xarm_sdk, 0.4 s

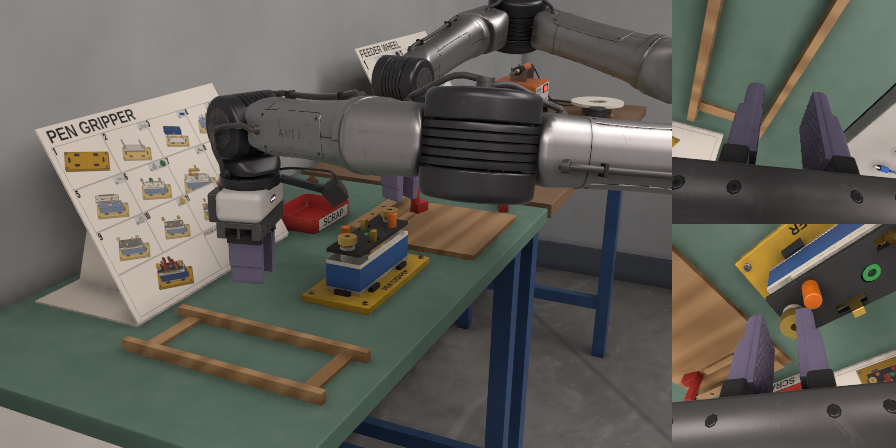R 506 -180 132, 1 0 -100, 67 74 1, 20. L 644 188 138, 0 0 -100, 5 100 0, 31. Base. Camera 379 1118 518, 16 -93 -32, -99 -17 0
right.set_servo_cartesian([505.8, -180.3, 132.1, 179.6, 0.2, 138.1])
right.set_gripper_position(184)
left.set_servo_cartesian([644.5, 187.7, 138.5, 179.9, 0.0, 177.1])
left.set_gripper_position(278)
base.move(0.0, 0.0, 0.0)

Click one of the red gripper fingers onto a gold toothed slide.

right.set_servo_cartesian([505.0, -278.6, 118.6, 180.0, 0.1, 141.1])
right.set_gripper_position(240)
left.set_servo_cartesian([644.3, 187.4, 138.4, 179.9, -0.1, 177.1])
base.move(0.0, 0.1, 0.0)
